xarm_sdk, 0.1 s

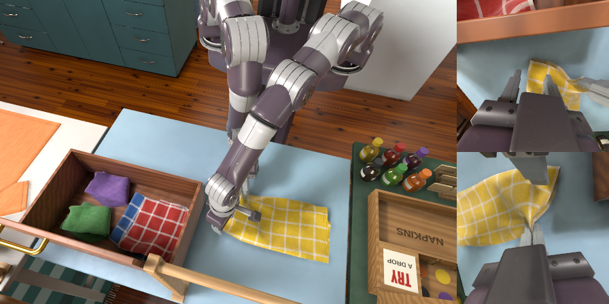R 430 -6 841, 43 21 -88, 4 -98 -21, 6. L 546 -39 854, 1 1 -100, -96 28 0, 48. Base. Camera 810 39 1657, -53 -14 -84, -27 96 1
right.set_servo_cartesian([430.1, -5.5, 841.4, -166.3, -25.1, -3.4])
right.set_gripper_position(57)
left.set_servo_cartesian([546.0, -39.0, 854.5, -179.8, 0.5, -106.5])
left.set_gripper_position(437)
base.move(0.0, 0.0, 0.0)

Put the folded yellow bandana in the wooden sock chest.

right.set_servo_cartesian([430.0, -5.2, 841.5, -166.4, -25.1, -3.3])
right.set_gripper_position(52)
left.set_servo_cartesian([544.5, -41.8, 852.7, -179.4, 0.3, -105.7])
base.move(0.0, 0.1, 0.0)
